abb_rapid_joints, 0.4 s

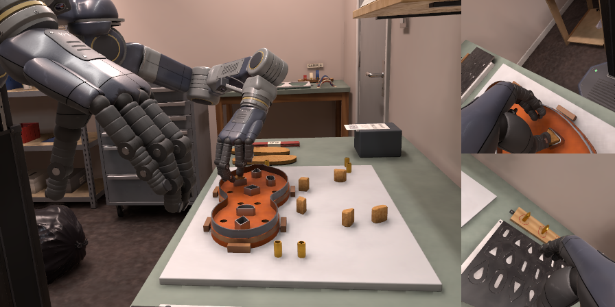R joints 85 69 -48 102 71 -96 2, 418 -443 214, 0 0 -100, 100 0 0, 96, tips 15 -12 123, 21 106 124, 4 106 125, -13 107 122, -28 104 102. L joints 41 68 -80 89 102 -88 -66, 409 98 63, -4 4 -100, 39 92 2, 25, tips 15 -27 125, 24 -67 125, 7 -67 125, -10 -41 66, -21 -39 60. Torso joints 571. Base. Camera 593 -780 331, -20 95 -24, 98 20 -6
T_ROB_R: MoveAbsJ [84.7,69.0,-48.1,102.3,71.2,-96.4,1.9], vmax, fine, tool0;
T_ROB_R: g_MoveTo 96.0;
T_ROB_R: Set_thumb [14.9,-12.0,123.1];
T_ROB_R: Set_index [21.1,105.6,124.2];
T_ROB_R: Set_middle [3.9,106.3,125.3];
T_ROB_R: Set_ring [-12.5,106.7,121.6];
T_ROB_R: Set_little [-28.1,104.3,102.2];
T_ROB_L: MoveAbsJ [41.4,67.9,-79.8,89.1,101.9,-87.7,-65.8], vmax, fine, tool0;
T_ROB_L: g_MoveTo 25.1;
T_ROB_L: Set_thumb [14.8,-27.1,124.6];
T_ROB_L: Set_index [24.0,-67.0,125.2];
T_ROB_L: Set_middle [6.6,-67.4,124.7];
T_ROB_L: Set_ring [-9.8,-40.6,66.2];
T_ROB_L: Set_little [-21.5,-39.2,59.5];
Set_torso [571.5];
Set_base [0.0,0.0,0.0];

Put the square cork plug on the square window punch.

T_ROB_R: MoveAbsJ [84.9,69.0,-48.0,102.4,71.3,-96.5,1.9], vmax, fine, tool0;
T_ROB_L: MoveAbsJ [41.7,69.3,-78.8,89.7,103.9,-88.3,-65.2], vmax, fine, tool0;
T_ROB_L: g_MoveTo 25.3;
T_ROB_L: Set_thumb [15.2,-26.8,124.7];
T_ROB_L: Set_index [24.2,-67.4,125.2];
T_ROB_L: Set_middle [6.6,-67.3,124.7];
T_ROB_L: Set_ring [-9.8,-40.8,66.0];
T_ROB_L: Set_little [-21.3,-39.2,59.7];
Set_torso [572.3];
Set_base [-0.1,0.2,0.0];
